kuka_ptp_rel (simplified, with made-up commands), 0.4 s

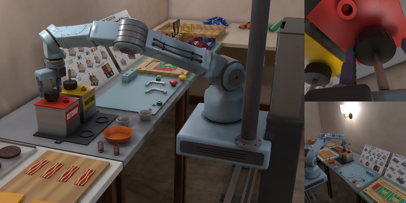R joints -49 63 -66 72 28 95 162, 647 214 155, 0 1 -100, 41 91 1, 63. Torso joints 512. Base. Camera -177 1432 688, 32 -87 -38, -94 -34 -1

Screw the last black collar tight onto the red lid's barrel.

PTP_REL {A1 7.06, A2 -3.15, A3 13.12, A4 -6.75, A5 -8.92, A6 -3.99, A7 -35.42}
